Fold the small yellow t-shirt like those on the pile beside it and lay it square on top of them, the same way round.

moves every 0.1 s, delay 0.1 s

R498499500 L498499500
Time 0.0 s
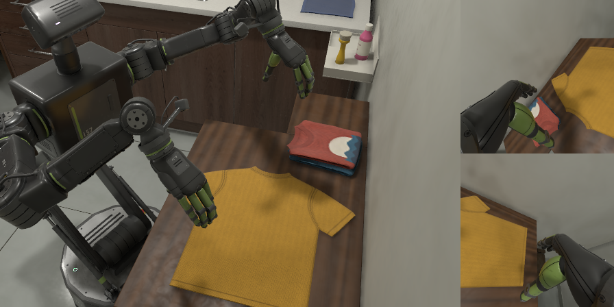C545 R479679387499600500579501439096t515488623i521606624m504606625r487607622l472604602e396665377 L536662474500600499420501561096t515512623i521394624m504394625r487393622l472396602e500660548

B501496504
B502487513
B505474526
B507461537
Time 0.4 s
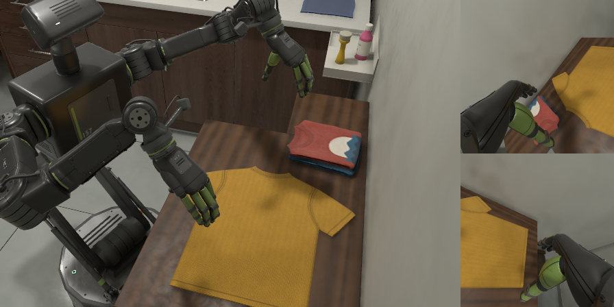C545 R481679387499600500582501442096t515488623i521606624m504606625r487607622l472604602e398666372 L534663476500600499418501557096t515512623i521394624m504394625r487393622l472396602e496660547

B510451547
B512444553
R500499500 B513440557
B512440558
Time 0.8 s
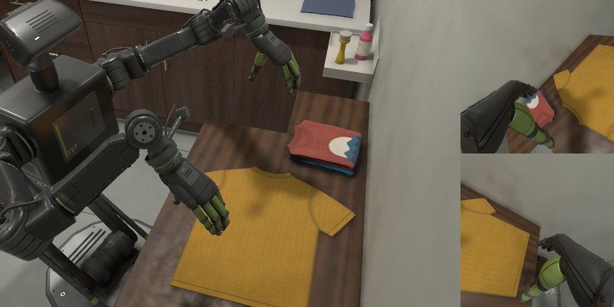C545 R486679379499600500590501456096t515488623i521606624m504606625r487607622l472604602e407666353 L525662475501600500410501544096t515512623i521394624m504394625r487393622l472396602e476660541

B512444556
B511449550
B509457542
L500499502 B506468532
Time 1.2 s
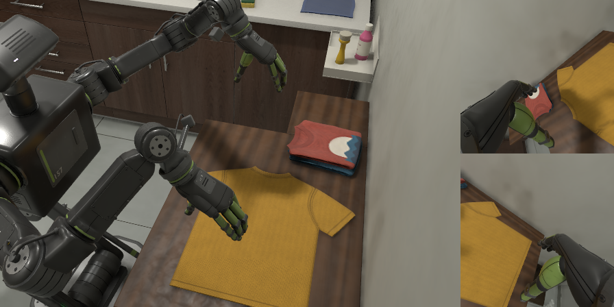C545 R494679375499600500595501470096t515488623i521606624m504606625r487607622l472604602e420665338 L517662476500600500404501529096t515512623i521394624m504394625r487393622l472396602e458660534

B504481519
B502493507
hold
hold
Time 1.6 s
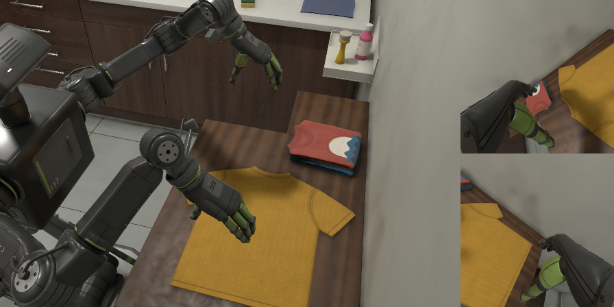C545 R496679375499600500596501473096t515488623i521606624m504606625r487607622l472604602e423665335 L516662477500600500403501526096t515512623i521394624m504394625r487393622l472396602e455660533

hold
hold
hold
hold
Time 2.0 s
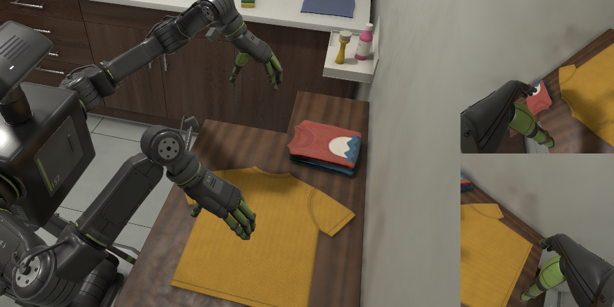C545 R496679375499600500596501473096t515488623i521606624m504606625r487607622l472604602e423665334 L516662477500600500403501526096t515512623i521394624m504394625r487393622l472396602e455660532

hold
hold
hold
R494506499t500506501i500494501m500493500r500493500l500495503 L491508495t500494501i500506501m500507500r500507500l500505503
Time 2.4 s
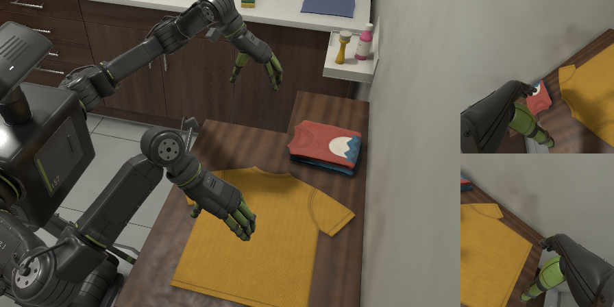C545 R496679375499600500596501473096t515488623i521606624m504606625r487607622l472604602e423665334 L516662477500600499403501526096t515512623i521394624m504394625r487393622l472396602e455660532

R489514498t500512501i500488501m500488500r500488500l500491505 L483518490t500489501i500512501m500512500r500512500l500509505
R487517497t500512501i500486501m500488500r500488500l500491504 L479522488t500488501i500514501m500512500r500512500l500509504
R487516498t500512500i500488500m500488500r500488500l501490504 L479521488t500487500i500512500m500512500r500512500l501510504
R487515499t500512500i500489500m500488500r500488500l501492503 L480521488t500488500i500511500m500512500r500512500l501508503
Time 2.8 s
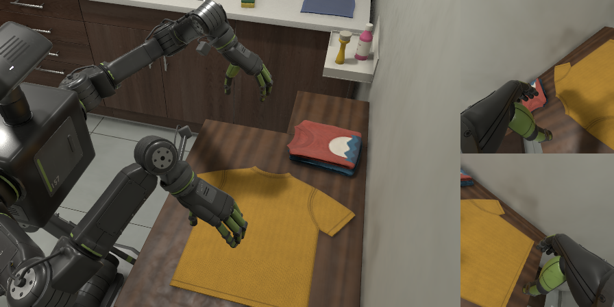C545 R491686375499600500596500473075t515502624i521590626m504593625r488593622l472594607e420670330 L508672473501600500403501526075t515499624i521410626m504408625r488407622l472406607e453664536

R487516499t500512500i500489500m500488500r500488500l500484502 L481521489t500488500i500511500m500512500r500512500l500516502
R488516498t500512500i500489500m500488500r500488500l500486501 L481522489t500488500i500511500m500512500r500512500l500514501
R488516498t500511500i500488500m500488500r500488500l500490499 L481522489t500489500i500511500m500512500r500512500l500510499
R487516498t500510500i500489500m500488500r500489500l500493499 L480521489t500491500i500505500m500505500r500505500l500502499
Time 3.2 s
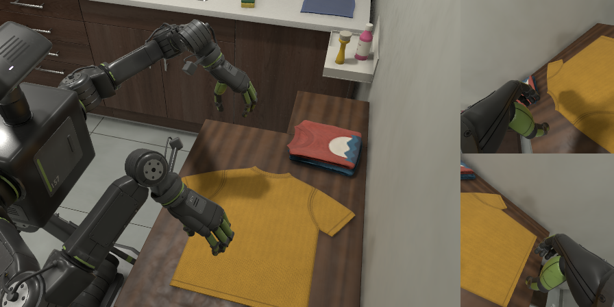C545 R486694374499600500596501473045t515516624i521576626m504577625r488577622l473577609e417674326 L500682468501600499403501526045t515484624i521424626m504423625r488423622l473423609e453669539

R487516498t500508500i500494500m500495500r500495500l500496500 L480521489t500498500i500504500m500504500r500504500l500502500
R487516499t500502500i500497500m500496500r500497500l500497500 L480521489t500498500m500502500r500502500e499504502
R488516499m500499500 L481522489t500495499i500505499m500503499e499503502
R488516499t500504499i500496499m500497499l500499500 L481521489t500498500i500501500m500501500
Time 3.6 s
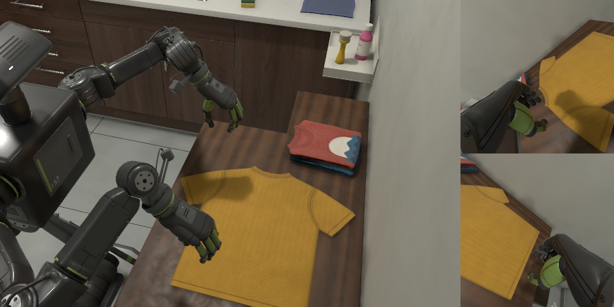C545 R481701374499600500596501473033t515522624i521570626m504570625r488571622l473572609e413678323 L492692463501600500403501526036t515479624i521428625m504427625r488427622l473425609e452671540

R488515498501500499500t500502500i500500499m500499500r500499500 L481522489
R488516498t500505499i500498499m500498499 L480522489
R488516498t500500501i500502500m500501500 L481521489i500499500
R491514499t500499500 L485519491501500501500
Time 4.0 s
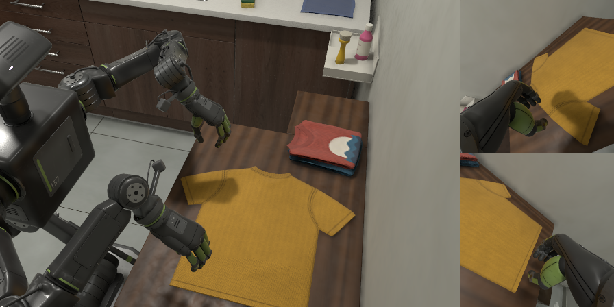C545 R476709373500600501596500473027t515526624i521568625m504568625r488570622l472572609e409682319 L484702458501600500403501526035t515478624i521428626m504428625r488427622l473425609e453674539

R494512500 L489517494
R496512500 L490517496
R496512500 L491517496
R496512499 L491516495
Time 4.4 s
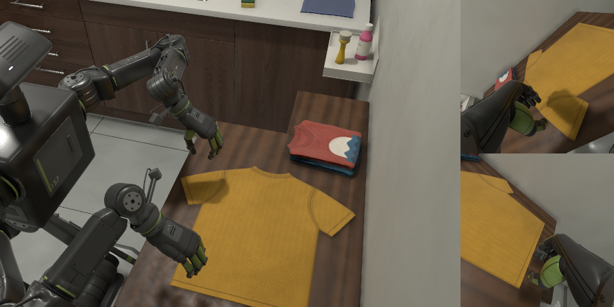C545 R475714373500600500596500473030t515524624i521569625m504569625r488570622l472572609e407685318 L480710456500600500403500526036t515478624i521428626m504428625r488427622l473425609e454677538

R495512499 L490517495
R495512500 L490517496
R496513500 L490517496
R496513499 L491516495
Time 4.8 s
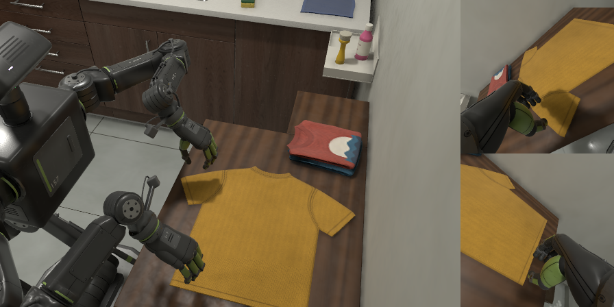C545 R473720373500600501596500473031t515524624i521569625m504569625r488570622l472572609e406688317 L476718454500600500403500526036t515478624i521428626m504428625r488427622l473425609e456680537

R496512499 L491516495
R496512500 L491517496
R496511500 L491516496e503504497
R497507500 L494509498e501501498
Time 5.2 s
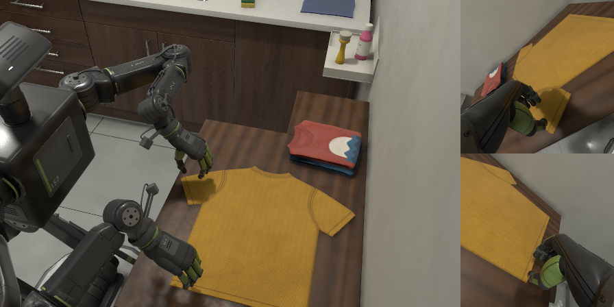C545 R472726372500600500596500473031t515524624i521569625m504569625r488570622l472572609e404691316 L472726452500600500403500526036t515478624i521428626m504428625r488427622l473425609e457683535

hold
L499499500
hold
hold
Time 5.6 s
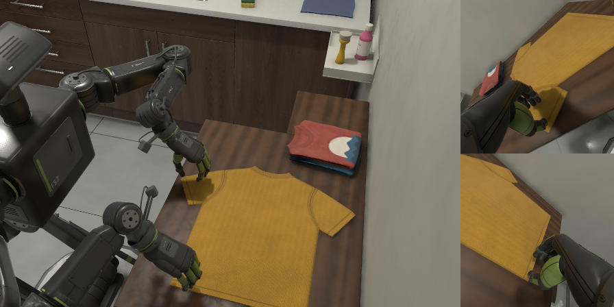C545 R471727372500600501596500473031t515524624i521569625m504569625r488570622l472572609e404691316 L472727452500600500403500526036t515478624i521428626m504428625r488427622l473425609e457683535

hold
R499498500 L499498500
R499497500
L499498500
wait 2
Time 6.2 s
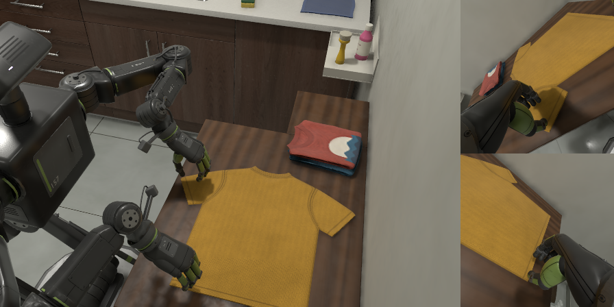C545 R471726372500600501596500473031t515524624i521569625m504569625r488570622l472572609e404690316 L472726452500600500403500526036t515478624i521428626m504428625r488427622l473425609e457683535

hold
R500506501 L499505501
R500513501 L499511501
R500515501 L500514501
R500514501 L500513502
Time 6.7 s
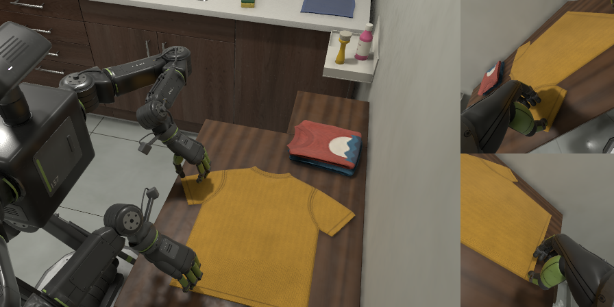C545 R472730373500600501596500474031t515524624i521569625m504569625r488570622l472572609e403693316 L472729452500600500403500526036t515478624i521428626m504428625r488427622l473425609e457685535

R500510501 L500509501
R500505501 L499504500
R500502500 L499502500
R499502500 L499502500
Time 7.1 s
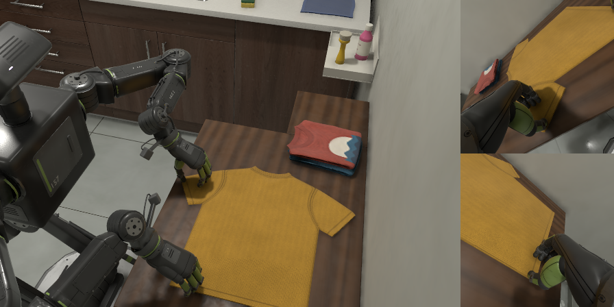C545 R472734373500600501596500474031t515524624i521569625m504569625r488570622l472572609e403694317 L472733452500600500403500526036t515478624i521428626m504428625r488427622l473425609e457687535

R499502500 L499503501
R499502500t500504499r500496500l500495500 L499503501
Rt501509499i500497500m500498500
Rt501513497i500495499m500497499
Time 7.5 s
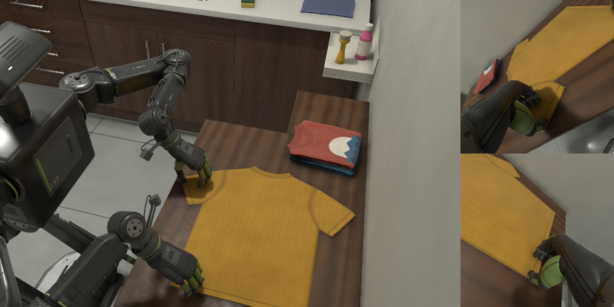C545 R472735373501600500596500474029t515526624i521569625m504569625r488568622l472569609e403695317 L472734452500600500403500526035t515479624i521428625m504428625r488427622l473425609e456688536

Rt501511498i500494499r500498500
R499501501t500505499m500498500r500497500l500498500
Rt500498501i500499500l500498500
Rt499495502r500497500l500497500
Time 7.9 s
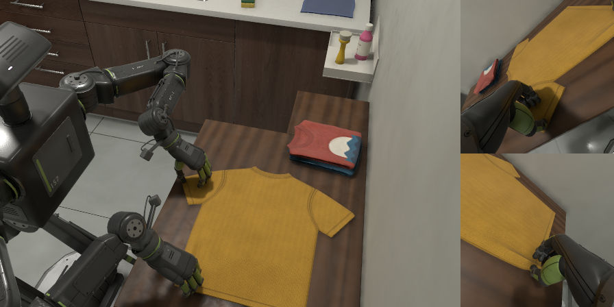C545 R472735373501600500596500473013t516537622i521564624m504566624r488564622l472566609e403695317 L472734452500600500403500526036t515479624i521428625m504428625r488427622l473425609e456688536

Ri500501501
Rt499496501m500500501
Rr500499500l500499500
Rt500501500i500499500m500498501r500499500l500499500 Lt500495500i500505500m500504500r500505500l500504500
R500501500t502516495i500492498m500494499 L500502500m500505500
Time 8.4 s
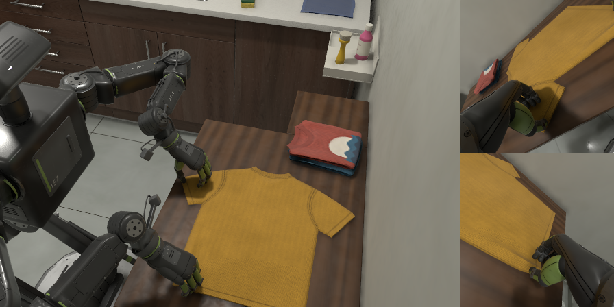C545 R472735373501600500596500473019t515532624i521564625m504566625r488562622l472564609e403695317 L472734452500600500403500526035t515479624i521428625m504428625r488427622l473425609e456688536

R501501499t504531487i499484495m500490497r500499500l500499500 L501502500t500495500i500505500r500505500l500505500
R502501499t505537480i499479492m500489496r500498500l500498500 L501502500t500495500i500505500m500505500r500505500l500505500
R502500500i499482492m500490496r500497500l500497500 L501502500t500495500i500505500m500504500r500505500l500505500
R502500500i499481492r500497500 L502503499t500495500i500505500m500505500r500505500l500505500
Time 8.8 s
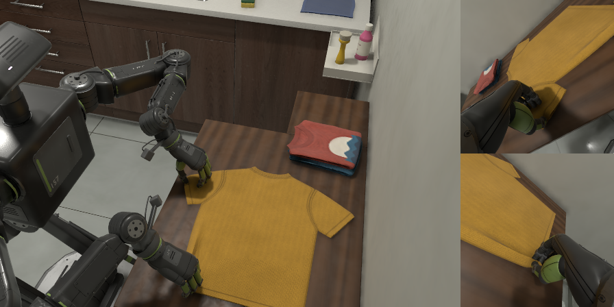C545 R473735373500600500596500473000t517545620i520559624m504560623r488560622l472562609e404695317 L473734452500600500403500526024t515473625i521434625m504434625r488434622l472432609e457688535

R502500499t504528483i500480492m501490497r500497500l500497500 L502503499t500495500i500505500m500505500r500505500l500505500
R502500499t505529483i501479492 L502502500t500495500i500505500m500504500r500505500l500506500
R502500499t505529482i501478491m501490496r500498500l500498500 L502503500t500494500i500505500m500505500r500505500l500506500
Rt503530481i497477490m501491496r500497500l500497500 L502503500t500494500i500505500m500505500r500505500l500506500
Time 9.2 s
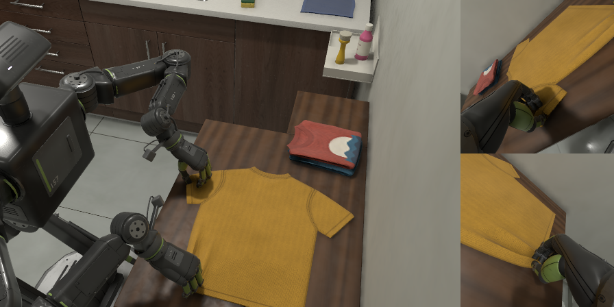C545 R474735372500600500596500473000t518546620i523559624m504556623r488557622l472559609e404695317 L475734451500600500403500526013t515468625i521440626m504440625r488441622l472438609e457688535

Rt503531481m501491497 L502503500t501494499i500505500m500504500r500505500l500506500
L502503500t501493499i500506500m500505500r500505500l500506500
Ri496476490r500499500l501499500 L502503500t501494500i500506500m500505500r500505500l500506500
Rt502532480i495476490m500492496r500499500l500499500 Li500506499m500505500r500506500l501506500
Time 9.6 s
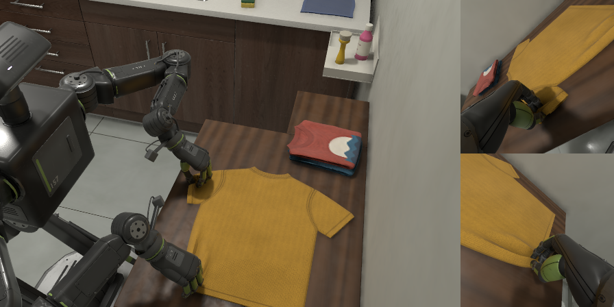C545 R474735372501600501596500473000t520546621i525559625m505554624r488554622l472556609e404695317 L476734451500600500403500526001t515462624i521446626m504445625r488447622l472446610e457688535

Rm500491496 L499503500t500496500i500506499m500505500r500506500
R500501500i500474489r500498500l500498500 L499503500t500499499i500506498m500505500
Rt503533479 Lt500495499i500503499m500501500
Ri499474488 Lt502478492i499511496m500505497
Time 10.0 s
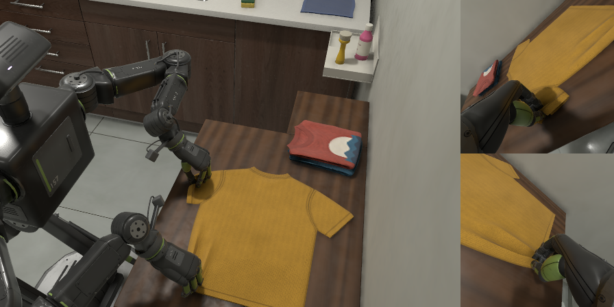C545 R474735372501600501596500474000t518545621i520559626m505554624r488552622l472554609e404695317 L476734451500600500403500526000t515463625i521449626m504450626r488453622l473451610e457688535

Rm500491496r500499500 Lt505462482i498519491m501509495
Ri499473488l500499500 Lt507453471i497526486m501512492
Rm500490495 Li497527486m501512493
Rt503534478r500499500 Lt507454471
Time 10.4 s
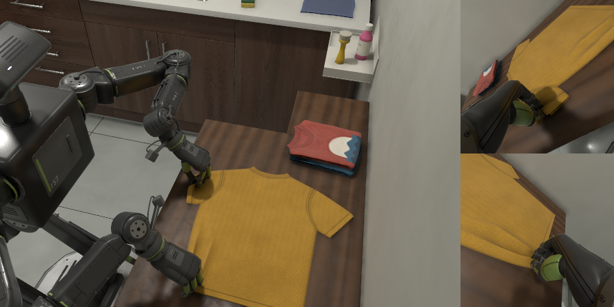C545 R474735372501600500596499474000t519546621i522559626m504553624r488551622l472553609e404695317 L476734451500600500403500526000t515460625i521447626m505449625r488453622l473451610e457688535

hold
R499501500 L500501500
R500496500500500501500l500499500 L500492500
R500491500500500502500 L502482500500500501500
R501488500500500502500 L503478499500500502500
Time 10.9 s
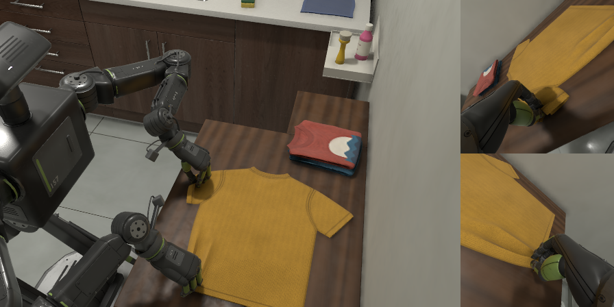C545 R474734372500600500596501474000t519546621i523560626m504552624r488550622l472552609e405694317 L476732451499600500403499526000t515460625i521447626m506449626r488453622l473451610e457686535

R501489500500500502500 L504479499501500502500
R501490500501500502500 L506480498501501502500e503487497
R501491499501500502500 L507481497
R502491499 L509482497500500502500
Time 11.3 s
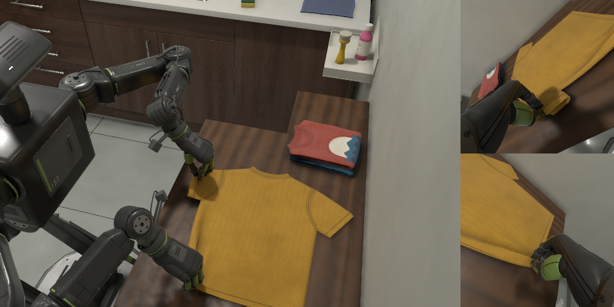C545 R475730372496600501596504473000t519546621i523560626m504552623r488550622l472552609e406691318 L479723450496600501404496526000t515460625i521447626m506449626r488453622l473451610e458681533

R503492500500499502500 L511484497
R504492499 L512484497501500502500
R504493499501500501500 L513485496
R504493499501500502500 L515486496500500501500
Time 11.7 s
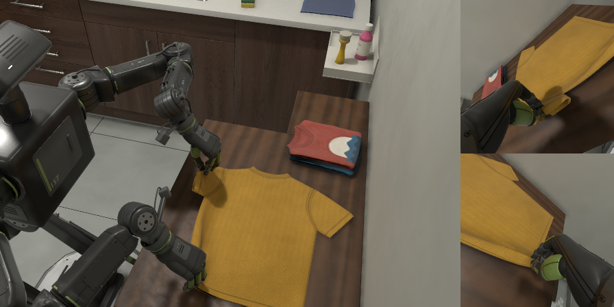C545 R477727372494600502596506474000t519546621i523560626m504552623r488550622l472552609e407690318 L484716449493600502404493526000t515460625i521447626m506449626r488453622l473451610e460678530

R504494498 L515488496500500502500
R504494498500500502500t502534478 L517489495
R505495499i496472487 L518490495501500501500
R505495499501500501500 L518492495501500501500
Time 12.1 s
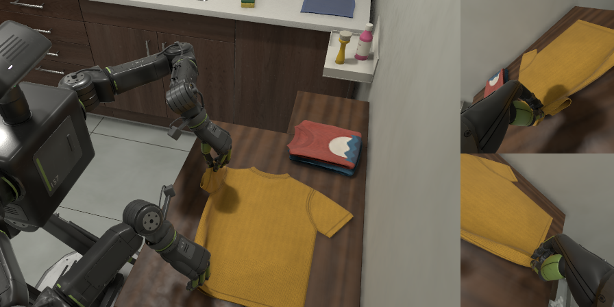C545 R479724371491600502596510474000t519547621i523560626m504552623r488550622l472552609e409688320 L491711447491600502404491526000t515460625i521447626m506449626r488453622l473451610e462676527

R505496498501500502500m501491496 L518493495500499502500
R505497498 L518495495500500502500
R505497499500501501500r500499500 L518496495
Rm500491495 L511498497500500500500
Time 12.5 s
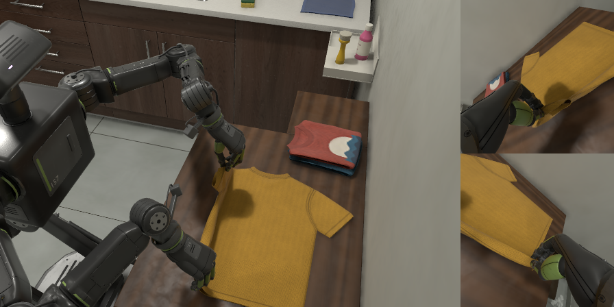C545 R482723370488599503596512474000t519547622i523560626m505552624r488550622l472552609e411687321 L500709444488599503404487526000t515460625i521447626m506449626r488453622l473451610e464676522

R500499500
hold
hold
hold
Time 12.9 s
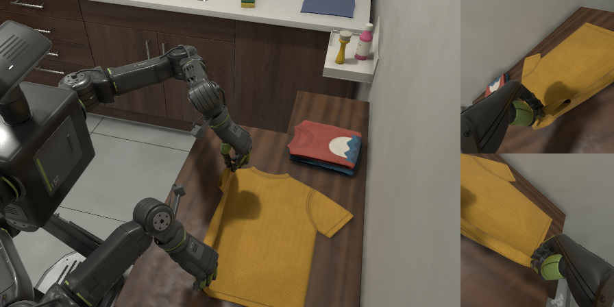C545 R482723370488599503596512474000t519547622i523560626m505552624r488549622l472552609e411687321 L502708444488599503404487526000t515460625i521447626m506449626r488453622l473451610e464676522

L499499500
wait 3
R503498499501500501500 L508499498501500501500e502496494
R506498498501500502500 L516499495501500502500
R507498498500500502500 L519500494
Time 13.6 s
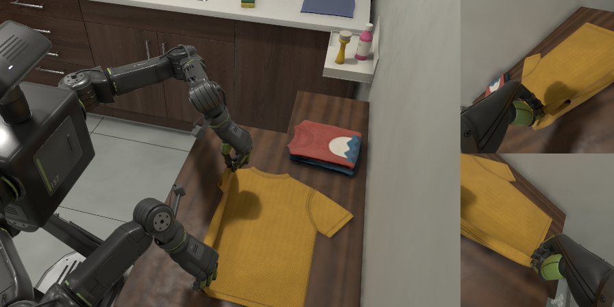C545 R483723370487599504596514474000t519547622i523560626m505552624r488549622l472552609e412688322 L504708443487599504404486526000t515460625i521447626m506449626r488453622l473451610e465675519

R507499498500500502500 L519502495500500502500
R506500499 L518504495
R505501499501500501500 L517505495500500501500
R504501499501500502500 L516507496501500501500
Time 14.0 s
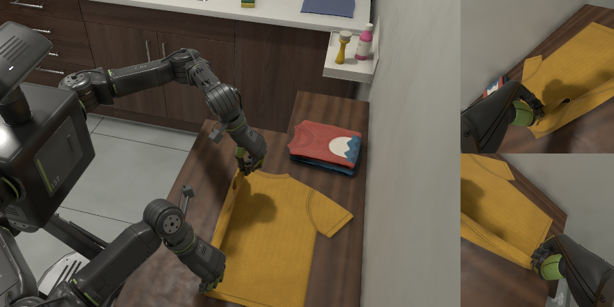C545 R486723369484599504595516474000t519547622i523560626m505552624r488549622l472552609e414687323 L513710441484599504405483526000t515460625i521447626m506449626r488453622l473451610e467676514

R504502498 L516508496501500502500
R505503498500500501500 L515509496
R504504499500500502500 L513510496500500501500
R503503500500500502500 L512512497500500501500
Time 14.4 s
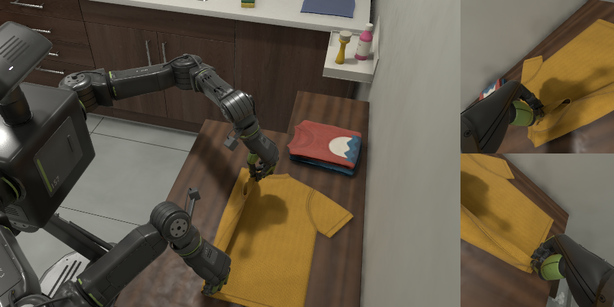C545 R489725368482598505595519474000t519547622i523560626m505552624r488549622l472552609e416688325 L520714439481598505405480526000t515460625i521447626m506449626r488453622l473451610e469677508

R503504500501500502500 L511512497500500502500
R503505499 L509513497501500502500
R502505499500500501500 L508514498
R501504499500500502500 L506515498500500501500
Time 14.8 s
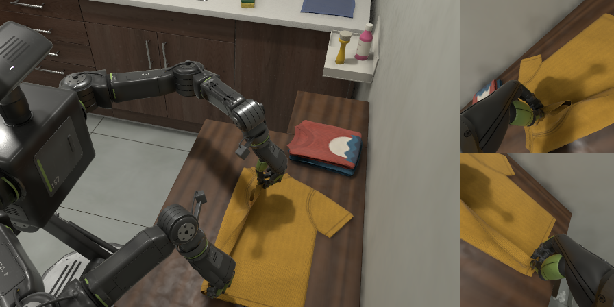C545 R490727368479598506594522474000t519547622i523560626m505552624r488549622l472552609e417688326 L525720437478597506406477526000t515460625i521447626m506449626r488453622l473451610e470680504

R501505500 L504515499500500501500
R501505501500500502500 L503516500501500501500
R500505500501500502500 L502514500501500501500e501503495
L500508500500500501500
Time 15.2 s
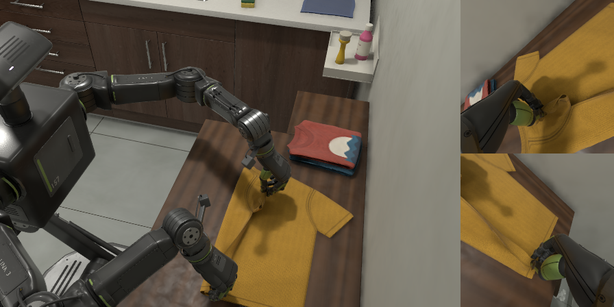C545 R491730368476597507593525474000t519547622i523560626m505552624r488549622l472552609e418689327 L527727437476597507407475525000t515460625i521447626m506449626r488453622l473451610e470683501

R499500500500500500500 L499501500
hold
hold
R499499500
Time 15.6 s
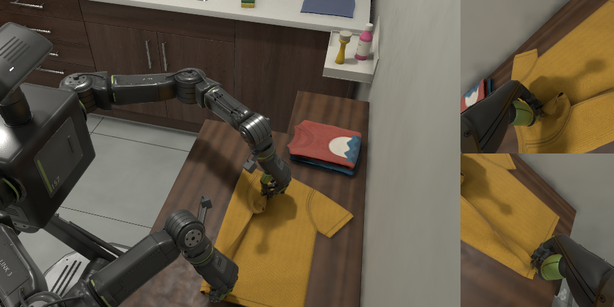C545 R491730368475597507593526475000t519547622i523560626m505552624r488549622l472552609e418690327 L527729437475597507407474525000t515460625i521447626m506449626r488453622l473451610e470683501

Rt502533478i496472487 Lt507455473r500499500
R500499500500500499500t500521488i497481492m499499498r499506501l499506501 L500499500500500499500t504469483i498516492m499504496r499492501l498494501
R500499500500500498500t497494500i498500498m499512501r499515501l499514501 Lt501499497i500495499m498488500r499479502l497482501
R500499500499500498500t496475503i498513499m499518501r500519500l500521500 L500499500499500498500t500522500i501480500m498477500r499471501l499474500
R501499500499500498500t496471503i499515499m500517501r501520500l501517499 L501499500499500497500t501527501i503478499m499480500r500480499l501481499
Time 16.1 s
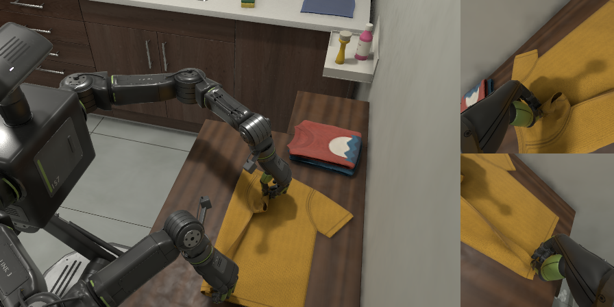C545 R492731367477597506594524474006t517540622i521562625m504562624r487563623l471565610e417690326 L528729436477597506406476526007t515461623i520441626m504438625r486434624l470435611e470683502

R501498500499500497500t497476502m500515501r501512499l501511499 L501499500t500524501i501481499m500485500r501490498l501490499
R501499500t499491501i500505500m500507501r500506499l501506499 L501499500499500498500t500509500i500492499m500494500r501497499l501494499
R502499499500500498500t500498500 L502498499499500497500i500499500
R504498499499500497500l500501500 L504498499499500497500t500499500r500499500
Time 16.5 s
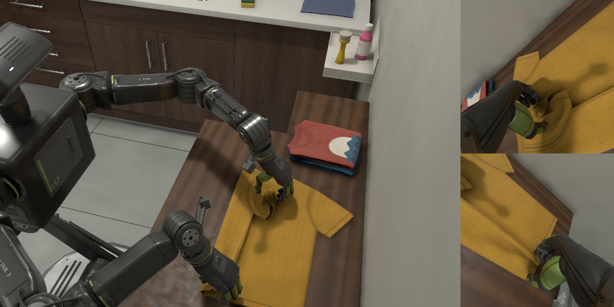C545 R493731367480598506594520474042t515518625i521575625m504575625r487574621l473577609e417690326 L529729436481598505405480526045t515484624i521423625m504424625r487424622l472422609e470683503

R505498499499500497500t500501500 L505498499500500497500
R505498499499500497500 L504498499500500497500
R504499499499500497500 L504498499499500498500
R504499499500500497500 L504498499499500498500
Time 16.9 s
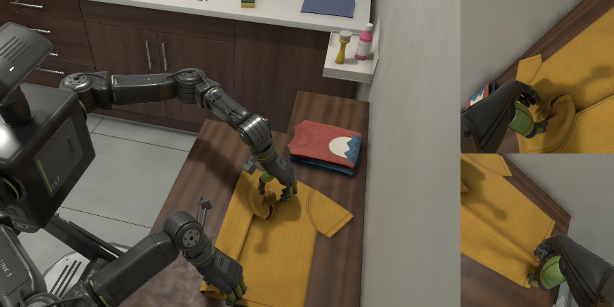C545 R495730366485599504595516474041t515519624i521575625m504575626r487575621l472577609e417690326 L532728435484599504405484526044t515483624i521424625m504423625r487424622l472422609e470683502

R504498499500500498500 L504498499499500497500
R505498498499500498500 L504498499499500497500
R505498499499500497500 L505498499499500497500
R504498499499500497500 L505498499499500497500
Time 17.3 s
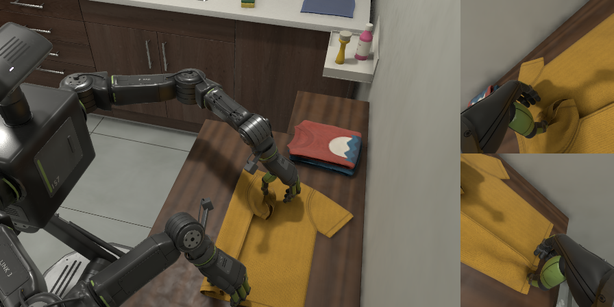C545 R498730366488599503596512474041t515519625i521575625m504575626r487575621l472577609e417690326 L534728435489599503404488526044t515483624i521424625m504423625r487424622l472422609e470684502

R504499499499500497500 L504498499
R504499499499500497500 L504498499500500498500
L502499499500500498500
hold
